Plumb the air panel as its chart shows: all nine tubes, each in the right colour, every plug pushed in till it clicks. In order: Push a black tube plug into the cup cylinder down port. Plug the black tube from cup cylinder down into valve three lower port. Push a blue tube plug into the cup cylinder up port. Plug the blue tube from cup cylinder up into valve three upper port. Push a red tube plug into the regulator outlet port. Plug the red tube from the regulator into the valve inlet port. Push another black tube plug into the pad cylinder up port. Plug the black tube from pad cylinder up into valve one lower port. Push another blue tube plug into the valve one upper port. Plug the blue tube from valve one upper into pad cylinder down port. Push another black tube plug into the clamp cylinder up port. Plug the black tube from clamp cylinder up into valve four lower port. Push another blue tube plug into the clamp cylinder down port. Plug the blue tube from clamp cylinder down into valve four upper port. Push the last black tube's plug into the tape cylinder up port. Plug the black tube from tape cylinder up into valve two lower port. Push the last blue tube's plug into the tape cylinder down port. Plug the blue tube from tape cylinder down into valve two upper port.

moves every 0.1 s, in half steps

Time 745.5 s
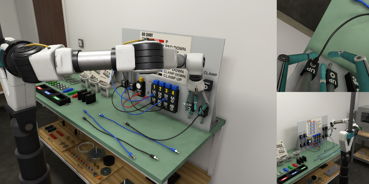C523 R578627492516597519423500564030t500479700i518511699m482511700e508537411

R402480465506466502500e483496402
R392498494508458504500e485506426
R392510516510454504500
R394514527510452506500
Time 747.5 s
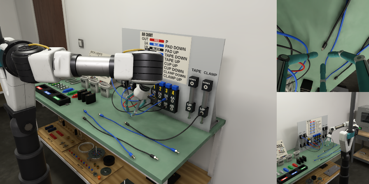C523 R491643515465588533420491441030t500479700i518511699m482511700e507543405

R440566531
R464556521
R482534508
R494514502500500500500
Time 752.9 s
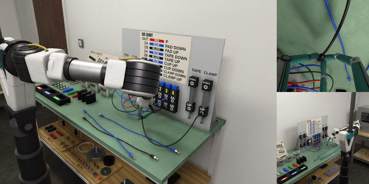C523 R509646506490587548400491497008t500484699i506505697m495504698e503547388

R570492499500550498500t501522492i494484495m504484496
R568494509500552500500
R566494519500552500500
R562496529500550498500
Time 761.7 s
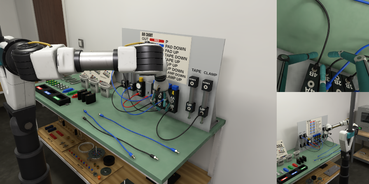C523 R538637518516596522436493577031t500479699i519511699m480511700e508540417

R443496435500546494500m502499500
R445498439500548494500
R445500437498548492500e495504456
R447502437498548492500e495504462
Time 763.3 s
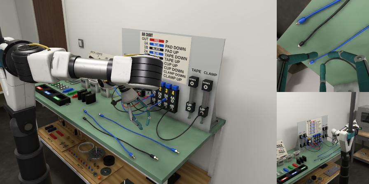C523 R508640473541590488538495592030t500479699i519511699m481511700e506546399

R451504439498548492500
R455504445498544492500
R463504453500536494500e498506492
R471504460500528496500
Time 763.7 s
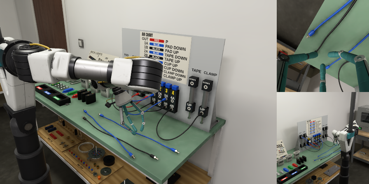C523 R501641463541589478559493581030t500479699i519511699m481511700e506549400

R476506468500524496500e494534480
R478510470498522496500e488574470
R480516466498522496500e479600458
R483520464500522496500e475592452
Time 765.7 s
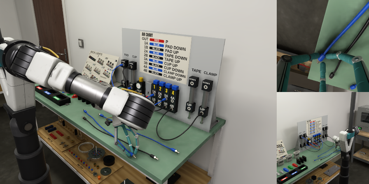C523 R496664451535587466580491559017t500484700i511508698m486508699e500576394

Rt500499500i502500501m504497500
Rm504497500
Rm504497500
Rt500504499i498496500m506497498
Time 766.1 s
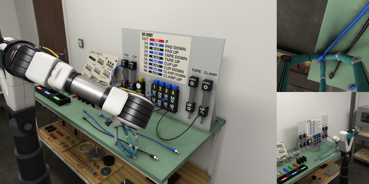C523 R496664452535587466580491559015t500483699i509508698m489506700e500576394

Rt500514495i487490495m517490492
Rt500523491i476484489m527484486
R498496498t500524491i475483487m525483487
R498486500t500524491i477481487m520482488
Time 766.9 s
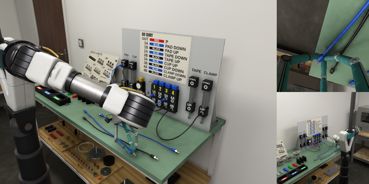C523 R496659451535587466580491559008t500484699i505506697m496505698e500574393

R498458500t500518494i488486493
R496476500
Ri489485493m509485494
R496496500498500500500
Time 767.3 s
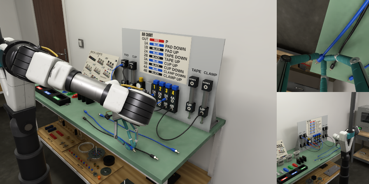C523 R496655451535587466580491559008t500484699i505506697m495505698e501572392

hold
Rt500519493m508484494
hold
R498486500
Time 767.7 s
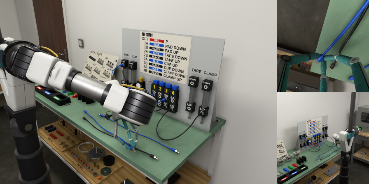C523 R496655451535587465580492559008t500484699i505506697m495505698e501572393

R498464500t500520493i490485493m507484495
R500436502
R506414504
R516402508e500476484
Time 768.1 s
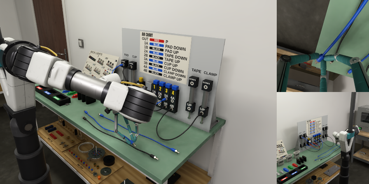C523 R497645452535587466580491559008t500484699i505506697m495505698e502569392

R536396517500498500500i490484493m506484495e504464488
R556398525500494500500e506454494
R570412531498482498500e508450494
R572430531498470500500t501519493i491484493m505484495
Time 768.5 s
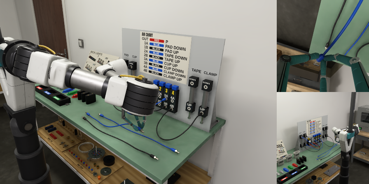C523 R507629456537587468576491564008t500484699i505506697m495504698e503562391

R566448527496458500500
R560458523496454500500
R554464521498452498500t501521493m504485496
R550466521498452498500
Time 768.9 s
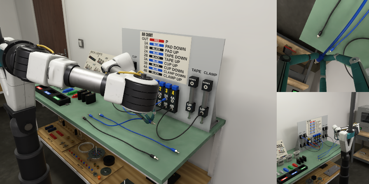C523 R518622460544587476558493581008t500483699i505505697m494504698e503558389

R550466519498452498500
R550464519498450500500t501521493i492484494m504486496
R552464519498450500500
R552464519498450500500
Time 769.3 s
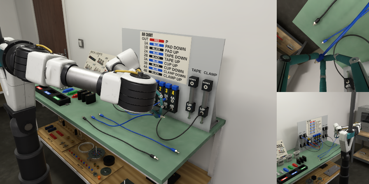C523 R526618464548587487536494593008t500483699i505505697m494504698e501556383

R552466519498452500500
R552466519498452498500
R552466521498452498500
R552466519498452500500
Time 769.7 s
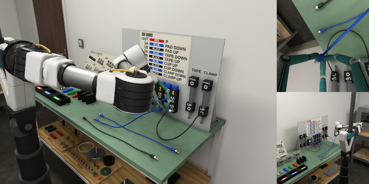C523 R537612469550586501505496600008t500483699i505505697m494504698e499553378

R554464519498452500500
R554464519498450500500
R554464519498450500500
R554464519498450500500
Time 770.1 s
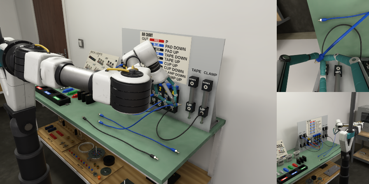C523 R545607472548587512481497598008t500483699i505505697m494504698e497551374

R554466519498452500500
R554466519498452498500
R554464521498452498500
R556464521498452500500
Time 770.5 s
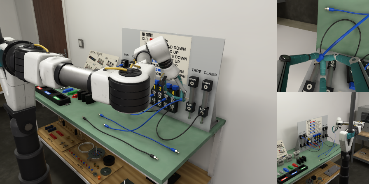C523 R555601477542587524452499587008t500483699i505505697m494504698e496549373

R556464523498452500500
R560466525498452500500
R571466535498456498500e523490540
R581468545498462498500
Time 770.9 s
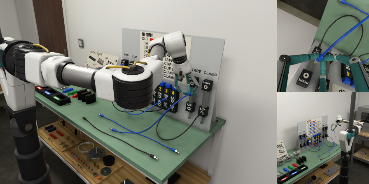C523 R566596482534588534430500572008t500483699i505505697m494504698e498549377

R583478557498474498500
R575492561
R559502555
R541506543t501523492i489482492m507484495
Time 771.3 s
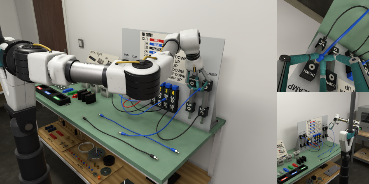C523 R579595492531588536424500565008t500483699i505505697m494504698e504548390

R520504526t501521492i491483493m504486496
Rt501520493i492484493
Rt501520493
Rt501521492m504487496
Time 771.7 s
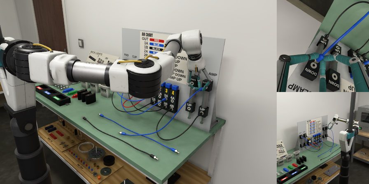C523 R581596494532588536424501565008t500483699i504505697m494503698e505549394

hold
hold
hold
hold
R500496502502494500500
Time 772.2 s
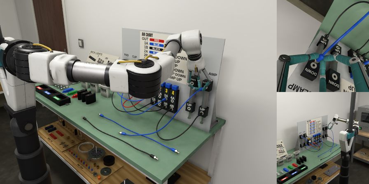C523 R581596494532588536424501565008t500483698i504505697m494503698e505549394

R504498506504488498500
R506498510504488498500
R506498512
R506496512
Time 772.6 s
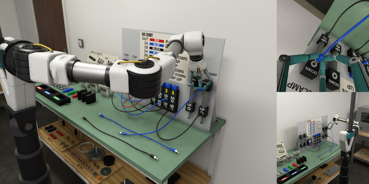C523 R582596496530587539421500561008t500483698i504505697m494503698e505549395

R506496512
R508496514
R508496512
R508496514
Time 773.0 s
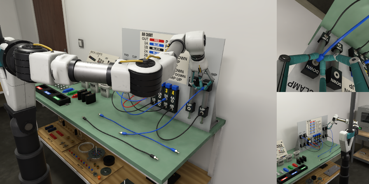C523 R584596498530587539421500561008t500483698i505505697m494503698e506549397

R508496512
R506496512t501523492i489482492m506485495
Rt501526491i486480490m509483494
Rt501527490i483478488m511481492
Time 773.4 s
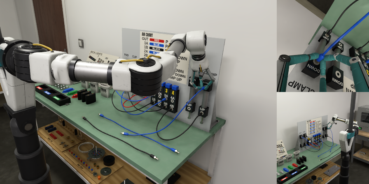C523 R585596499530587539421500561007t500483698i505505697m495503698e506549400

Rt501527490
Rt501527490i484478489
Rt501527490m510481493
hold
R498496502t501514496i492489495m505491497
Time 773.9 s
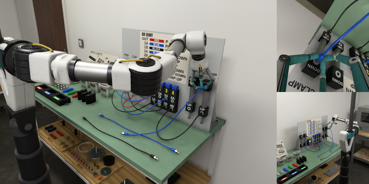C523 R585596499530587539421500561007t500483698i505504697m495503698e506549400

R496496500t500501500i499500500m501500500
R494496498t500499500i501500500m499500500
Rt500499500i501500500m498501500
Rt500498500i502500500m497501500
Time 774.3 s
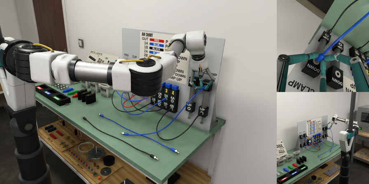C523 R585596499530587539421500561011t500480699i506506697m493505698e506549399

R494496498t500498500m497501500
R492496496496502502500t500497499i504501499m497501500
R490498494488504510500t500499500m498501500e506488528
R488496494480506516500i504502500m497502500e509480548
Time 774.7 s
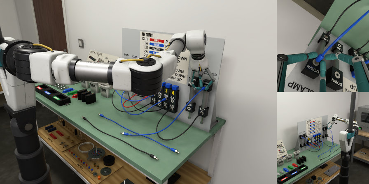C523 R584596498528589536421500562018t500478699i510507697m490506698e507549400

R488496494476508518500t500501501i506503502m493504501
R488496494476510520500i507503502m493504501
R488496492476510520500m494503501
R488496492480508516500t500504500i499498501m503498501
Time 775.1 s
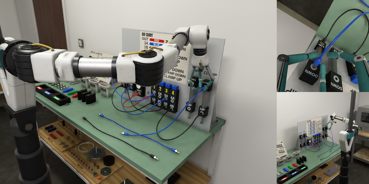C523 R582597496519596523425499566028t500479699i517510699m483510699e508545410

R490496494486504510500i498498501m503498500
Rt500505500i497498501m504498500
R496496496t500504500i496498500m504498500
Rt500504500i496498500m504498500
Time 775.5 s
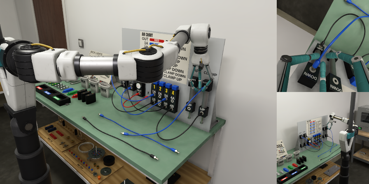C523 R581597495516597518426500567018t500484699i513508700m487507699e508544414

R500498498t500504500i496497500m504498500
R500498500t500505500i496498500m504498500
Rt500505500i496497500m504497500
R498496502t500505500i495497500m504497500
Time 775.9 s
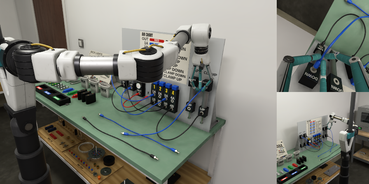C523 R582597495516597518426500567008t500489700i509506700m492506700e509544415

R498496502t500506500m504496500
R500494504t500503499i494496499m505496499
R500492504t500502499i493495499m505495499
R502492508m506495499
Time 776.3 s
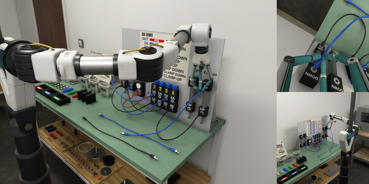C523 R582597495516597518426500567005t500488701i507505701m495505700e509544415

R504492510i493495499m505495499
R506492514i492495498m506495499
R508494516t500518493i478487489m518487490
R508494516t500533485i460477475m535477477
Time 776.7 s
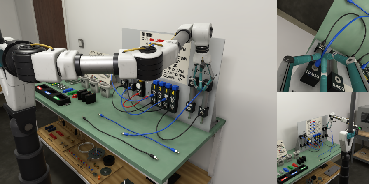C523 R583596496516597517426500567002t500488700i507502702m500503700e509543418

R508494516t500544477i447471461m546470464
R508494518502500498500i448472462m544471466
R508494520t500537482i453475468m538475473
R510496522t500532486i458478474m532478479
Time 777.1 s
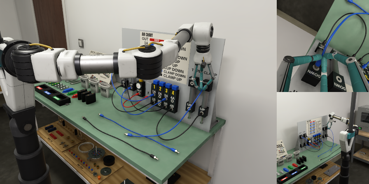C523 R584596496515597517426500567001t500491699i508502702m503502698e509543420

R512496526t500526490i464481480m525482485
R510496522t500520493i470485485m518485490
R500498510t500515495i476489489m512489494
R494498504t500509498i482493493m504492498
